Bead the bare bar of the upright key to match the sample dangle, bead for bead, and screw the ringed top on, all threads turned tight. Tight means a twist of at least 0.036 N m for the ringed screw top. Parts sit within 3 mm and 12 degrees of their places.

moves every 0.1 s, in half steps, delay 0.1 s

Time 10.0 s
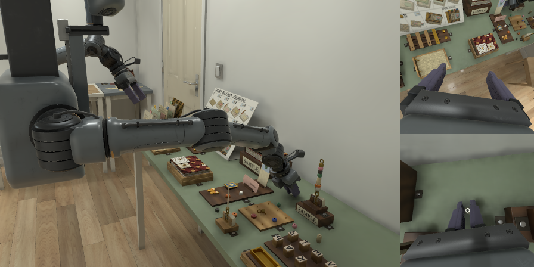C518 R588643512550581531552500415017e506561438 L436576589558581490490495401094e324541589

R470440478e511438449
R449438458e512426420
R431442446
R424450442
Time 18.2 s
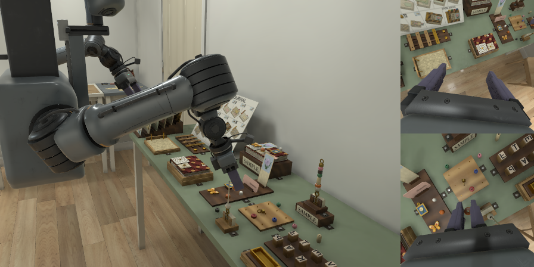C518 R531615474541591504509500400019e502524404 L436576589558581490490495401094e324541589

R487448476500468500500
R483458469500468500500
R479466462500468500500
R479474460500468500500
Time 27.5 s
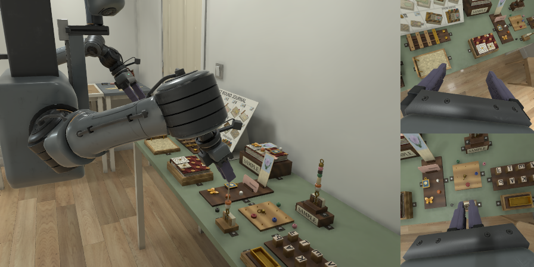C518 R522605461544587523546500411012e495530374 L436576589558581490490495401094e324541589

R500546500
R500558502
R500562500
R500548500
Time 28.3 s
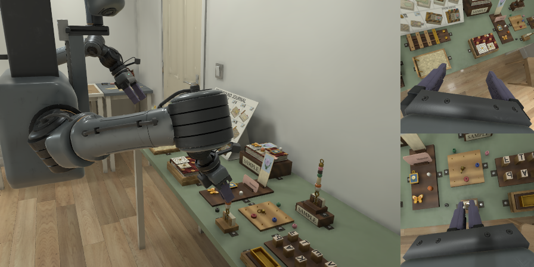C518 R522621461544587523545500411012e499537376 L436576589558581490490495401094e324541589

R500502500500500500511
hold
hold
hold
hold
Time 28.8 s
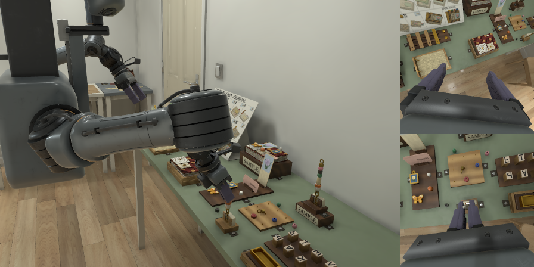C518 R522621461544587523545500411012e499537376 L436576589558581490490495401094e324541589

hold
R500498500
hold
hold
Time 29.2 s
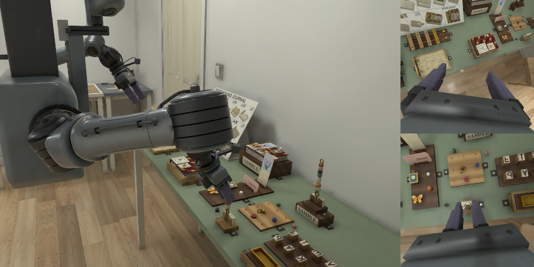C518 R522621461544587523545500411023e499537376 L436576589558581490490495401094e324541589

hold
R503474503500500500503
R513450507
R536452521
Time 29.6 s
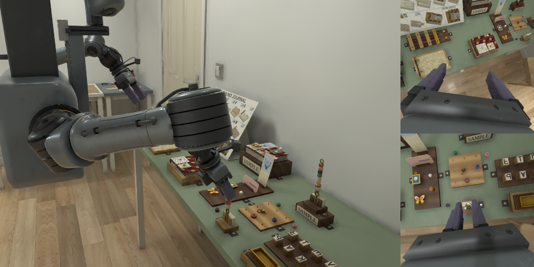C518 R522617462544587523545500411023e499536376 L436576589558581490490495401094e324541589

R560466540500498502500
R578486552e517490548
R586504559500498500500e522498559
R589518557e524510562
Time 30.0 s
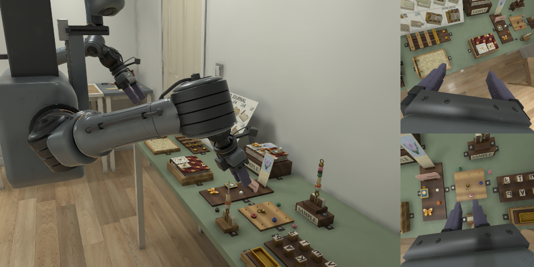C518 R539612472543587523547500412026e501533386 L436576589558581490490495401094e324541589

R587526557500498498500e523516565
R587532557
R583538554500498500500
R578550550500498500500
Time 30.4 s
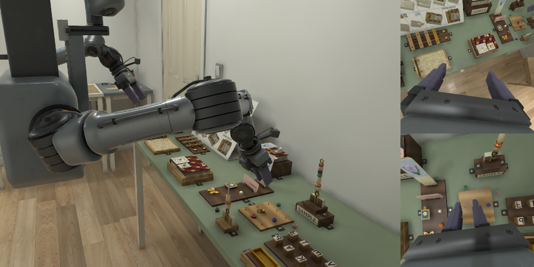C518 R556617484543587523548500412026e505536397 L436576589558581490490495401094e324541589

R571562545500498498500
R550566531
R529558517
R513536505
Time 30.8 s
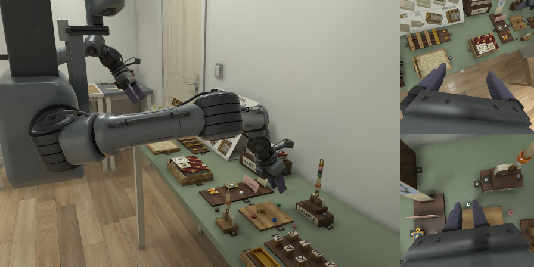C518 R569631493543587524549500413026e509546413 L436576589558581490490495401094e324541589

hold
R500502500
hold
R500506500500498500500
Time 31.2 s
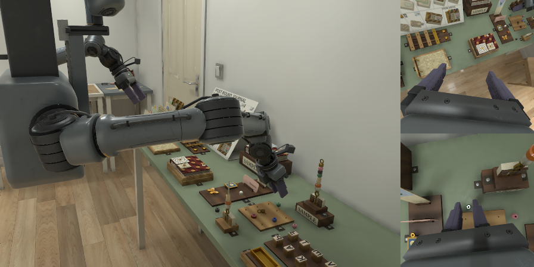C518 R570633493543587524549500413026e509547413 L436576589558581490490495401094e324541589

R504528501
R507550504e502520517
R507548506e503522521
R505534505
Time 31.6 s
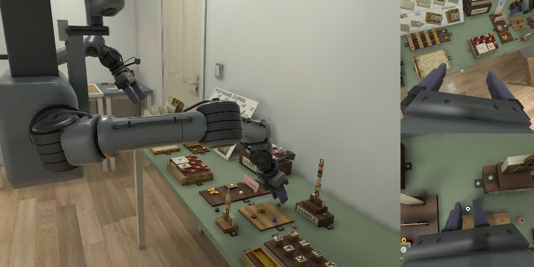C518 R571641493543587524549500413026e509551416 L436576589558581490490495401094e324541589

R504518501
hold
hold
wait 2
R500500500500500500485
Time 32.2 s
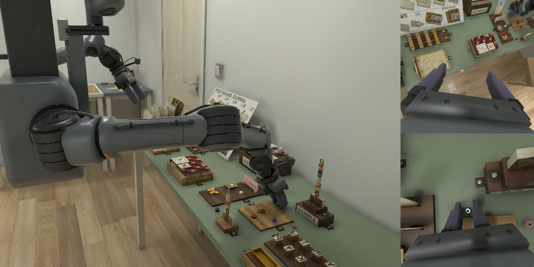C518 R571644494543587524549500413026e510553416 L436576589558581490490495401094e324541589

hold
hold
hold
hold
hold
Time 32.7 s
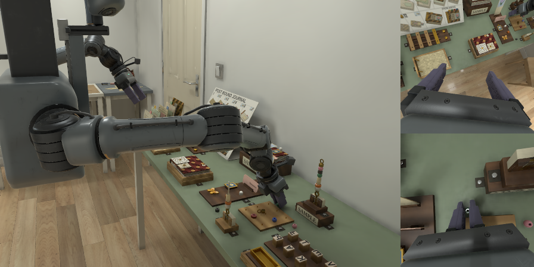C518 R571644494543587524549500413015e509553416 L436576589558581490490495401094e324541589

R500496500
R498478500
R495456497
R479440486
R462432472
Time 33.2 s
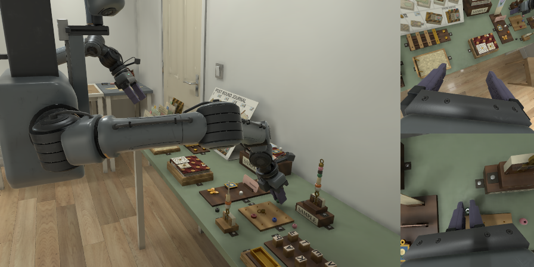C518 R571639493543587525549500413015e509550415 L436576589558581490490495401094e324541589

R446436462
R434446457
R429450453e483462436
R427452453e481464437
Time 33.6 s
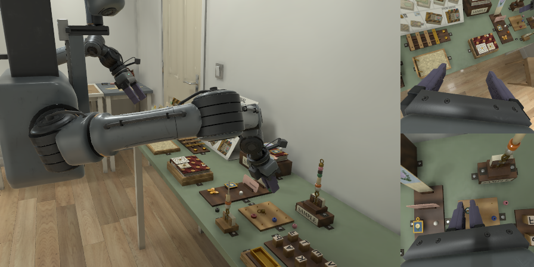C518 R558623484543587525549500413015e506539398 L436576589558581490490495401094e324541589

R427454453e478470439
R427454453
R425454453
R427456453
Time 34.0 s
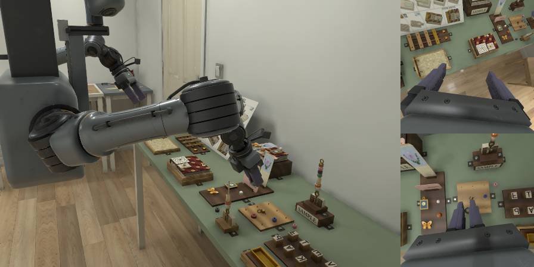C518 R544614475543587525549500413015e502534388 L436576589558581490490495401094e324541589

R429458453
R433460456e472480456
R449476467e479486468
R468492480e488494481
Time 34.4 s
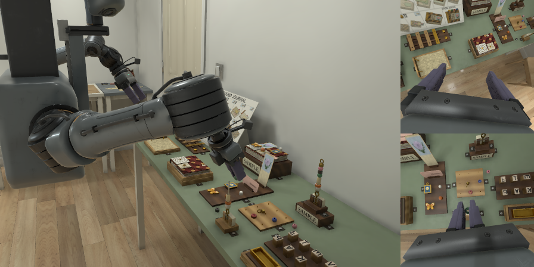C518 R527603464543587525549500413015e495530375 L436576589558581490490495401094e324541589

R484500490
hold
R500500500
hold
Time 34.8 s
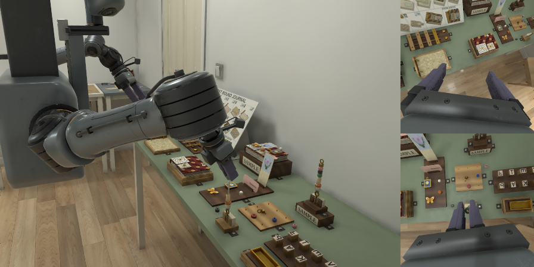C518 R524603462543587524549500413015e495530373 L436576589558581490490495401094e324541589

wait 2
R500502500
R500506500
R500508500
R500512500
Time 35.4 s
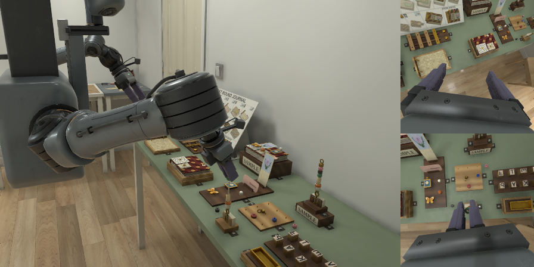C518 R524604462543587524549500413015e495530374 L436576589558581490490495401094e324541589

R500532500
R500548500
R500546500
R500536498
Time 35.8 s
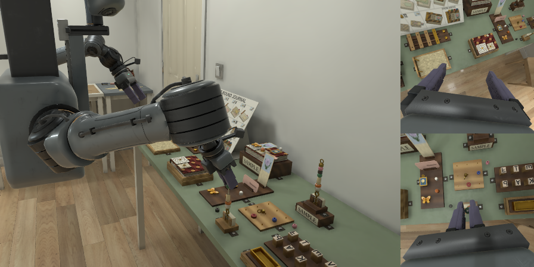C518 R524612462543587524549500413015e497533374 L436576589558581490490495401094e324541589

R500520500
hold
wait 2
R500500498500500500511
hold
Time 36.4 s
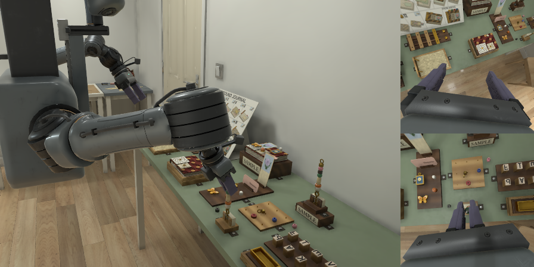C518 R524615462543587524549500413015e498536375 L436576589558581490490495401094e324541589

R500500500
hold
hold
hold
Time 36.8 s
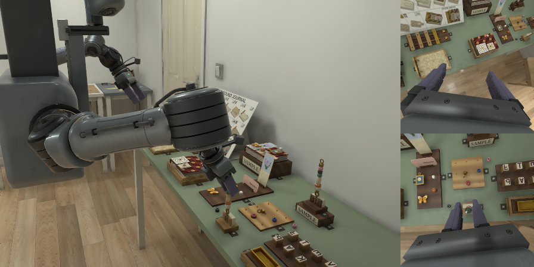C518 R524615462543587524549500413026e498536375 L436576589558581490490495401094e324541589

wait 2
R500470500
R500440502e486468497
R499426506e484460500
R496430509e487464509
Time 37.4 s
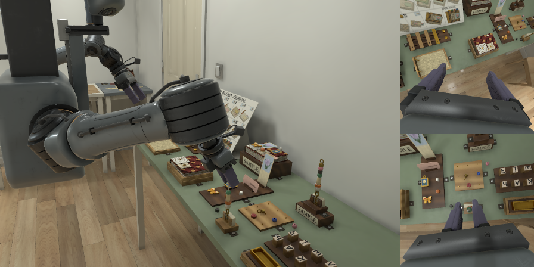C518 R524607462543587525549500413026e496533374 L436576589558581490490495401094e324541589

R493458519e497472520
R488492530
R485534537498498501500
R483564543
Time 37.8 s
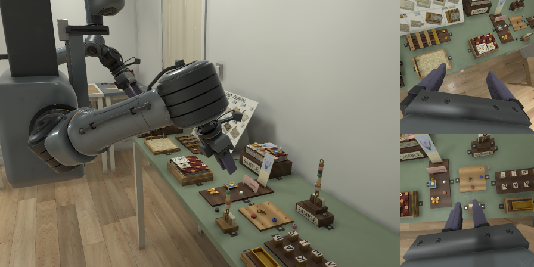C518 R521602468542587524550500413026e497527381 L436576589558581490490495401094e324541589

R485580544
R484586541
R484586539500500502500e528532561
R485584537e524534560
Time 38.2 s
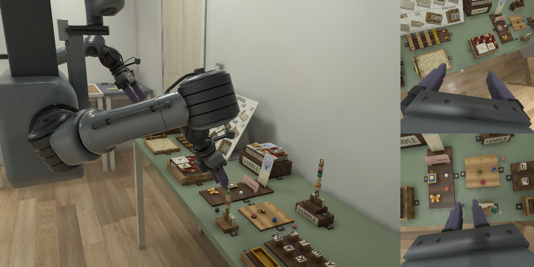C518 R518619477542588523550499413026e502531391 L436576589558581490490495401094e324541589

R491572529e519536546
R495556519e513528530
R498528510
R500508502
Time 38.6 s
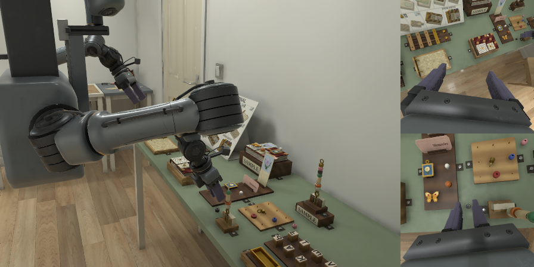C518 R516633483541588523550500413026e507538402 L436576589558581490490495401094e324541589

R500500500
hold
R500504500
R504526501500498502500
R507548504
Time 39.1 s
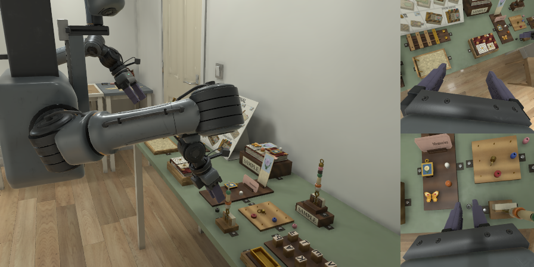C518 R516634483541588523550500413026e507541403 L436576589558581490490495401094e324541589

R507548504
R505534503
R504518501
R502506500
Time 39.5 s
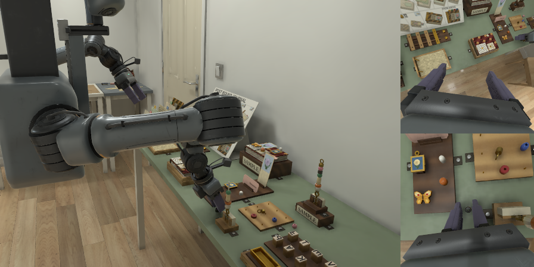C518 R518643483540588523551500414026e509546405 L436576589558581490490495401094e324541589

hold
hold
R498500500500500500485
hold
hold
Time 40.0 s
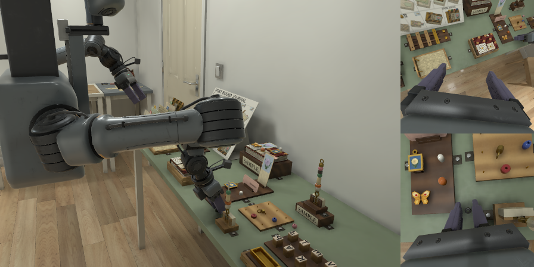C518 R518644483540588523551500414026e509546405 L436576589558581490490495401094e324541589

hold
hold
hold
R500488500
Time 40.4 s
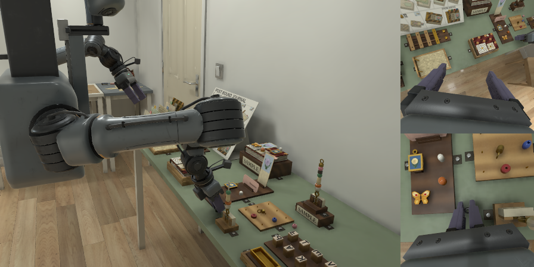C518 R518644483540588523551500414014e509546405 L436576589558581490490495401094e324541589

R500468500
R502442500502502500500e491460487
R502418499
R501404494500502500500
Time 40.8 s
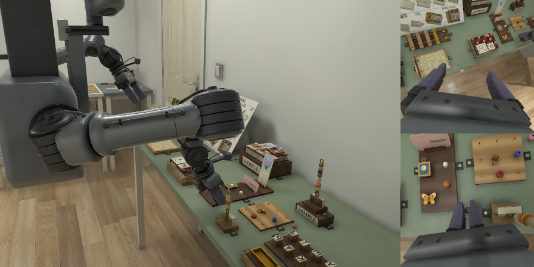C518 R518631483540588524550501413014e507538402 L436576589558581490490495401094e324541589

R503402486498504500500
R508406475498504500500
R512412460500504502500e473458444
R517428440e469472426
